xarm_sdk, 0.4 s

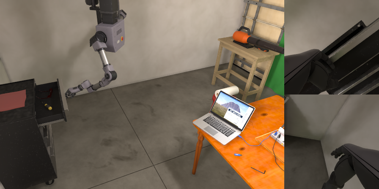R 435 -373 347, 0 0 -100, 100 0 0, 96, tips 15 -12 123, 26 105 124, 5 106 125, -16 106 122, -40 102 103. L 291 458 140, 38 33 -86, -65 -57 -51, 29, tips 15 -24 125, 23 -70 126, 5 -65 124, -11 -40 66, -27 -38 59. Base. Camera -965 1893 1354, 27 -78 -56, -95 -32 -1
right.set_servo_cartesian([434.9, -372.6, 346.7, -180.0, 0.0, 90.0])
right.set_gripper_position(850)
right.move_thumb(15.0, -12.0, 123.1)
right.move_index(25.9, 105.4, 124.4)
right.move_middle(5.0, 106.3, 125.3)
right.move_ring(-16.1, 106.2, 121.7)
right.move_little(-39.7, 102.0, 103.2)
left.set_servo_cartesian([291.0, 458.4, 140.4, -149.6, -0.1, -48.7])
left.set_gripper_position(258)
left.move_thumb(14.8, -23.5, 124.6)
left.move_index(22.5, -70.2, 125.7)
left.move_middle(5.0, -65.2, 124.5)
left.move_ring(-11.3, -40.2, 66.2)
left.move_little(-27.1, -37.8, 59.2)
base.move(0.0, 0.0, 0.0)

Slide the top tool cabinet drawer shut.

right.set_servo_cartesian([435.7, -372.0, 346.9, -180.0, 0.0, 90.0])
left.set_servo_cartesian([364.1, 522.1, 141.1, -149.8, 0.0, -48.7])
left.set_gripper_position(304)
left.move_thumb(14.9, -23.0, 124.7)
left.move_index(22.6, -70.3, 125.7)
left.move_middle(5.0, -76.1, 126.5)
left.move_ring(-11.4, -40.1, 65.4)
left.move_little(-27.2, -37.8, 59.3)
base.move(-0.1, -0.1, 0.0)
